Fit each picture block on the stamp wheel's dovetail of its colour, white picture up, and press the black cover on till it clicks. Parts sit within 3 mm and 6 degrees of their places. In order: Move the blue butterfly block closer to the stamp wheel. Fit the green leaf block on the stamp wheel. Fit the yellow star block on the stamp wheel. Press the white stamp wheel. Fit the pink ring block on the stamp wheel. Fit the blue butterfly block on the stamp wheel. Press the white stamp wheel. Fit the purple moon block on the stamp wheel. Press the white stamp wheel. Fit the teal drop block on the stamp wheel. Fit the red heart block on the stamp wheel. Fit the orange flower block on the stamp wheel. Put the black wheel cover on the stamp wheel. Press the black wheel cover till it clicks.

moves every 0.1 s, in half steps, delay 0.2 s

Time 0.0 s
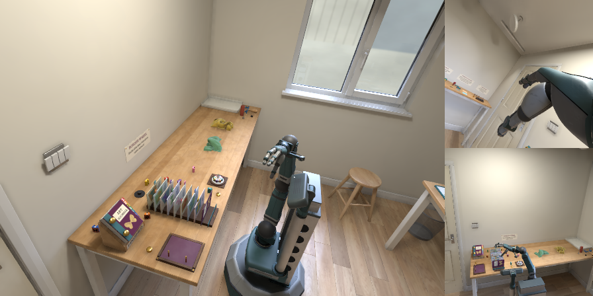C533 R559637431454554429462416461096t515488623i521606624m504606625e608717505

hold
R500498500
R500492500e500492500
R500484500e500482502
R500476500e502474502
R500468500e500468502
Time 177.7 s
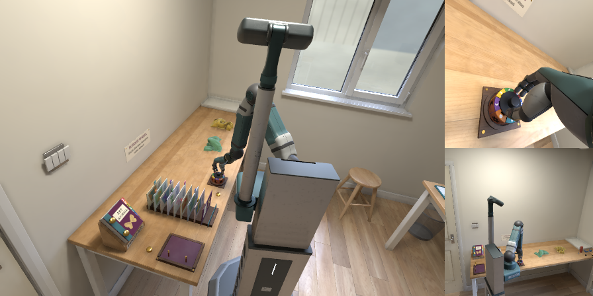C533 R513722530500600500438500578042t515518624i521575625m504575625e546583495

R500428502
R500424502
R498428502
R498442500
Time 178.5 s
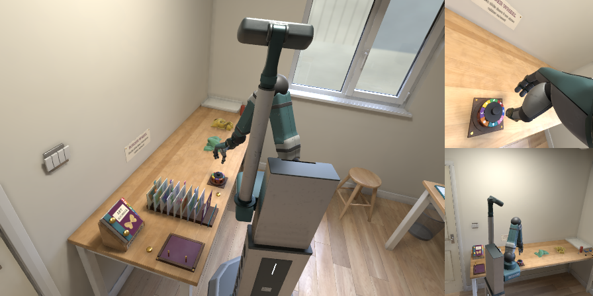C533 R513698530500600500438500578042t515518624i521575625m504575625e560568477

R500500500
hold
hold
hold
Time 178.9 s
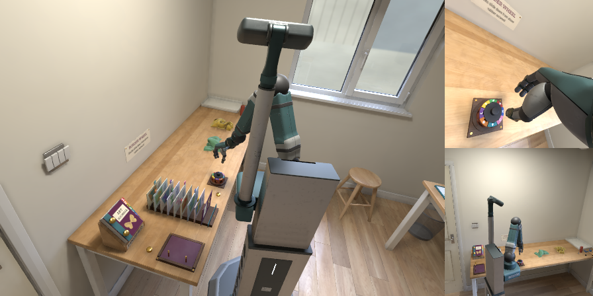C533 R513698530500600500438500578042t515518624i521575625m504575625e560568477

hold
hold
hold
hold
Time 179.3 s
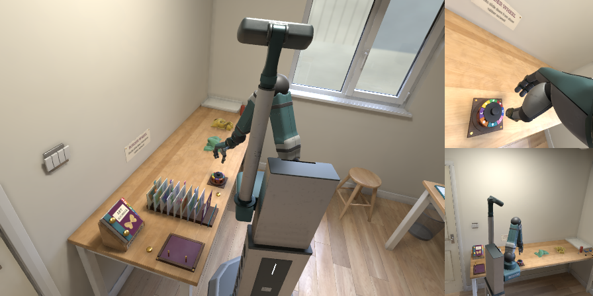C533 R513698530500600500438500578042t515518624i521575625m504575625e560568477

hold
hold
hold
hold
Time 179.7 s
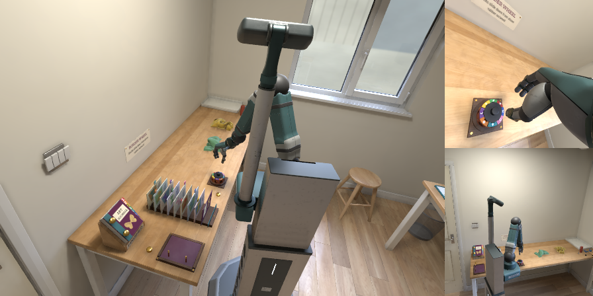C533 R513698530500600500438500578042t515518624i521575625m504575625e560568477

done
